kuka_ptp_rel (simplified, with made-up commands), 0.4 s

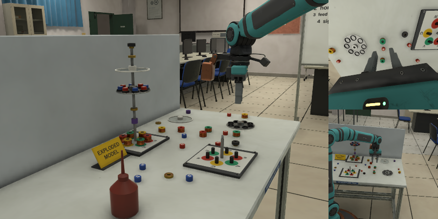R joints 37 -3 112 0 71 -51, 499 -331 138, 0 0 -100, -25 97 0, 34. Camera 152 695 358, 53 -82 -23, -84 -54 -2

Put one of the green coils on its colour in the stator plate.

PTP_REL {A1 0.06, A2 0.81, A3 2.05, A4 0.07, A5 -3.03, A6 -1.73}
